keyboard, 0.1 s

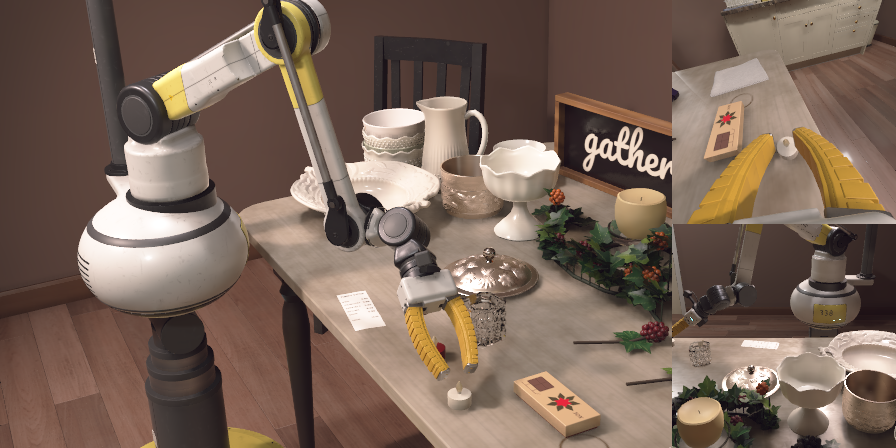R 135 812 1315, 24 59 -77, -95 0 -30, 28. Camera 867, -3 39 92, 100 7 0

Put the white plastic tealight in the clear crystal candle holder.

> d2 f5 s4 x1
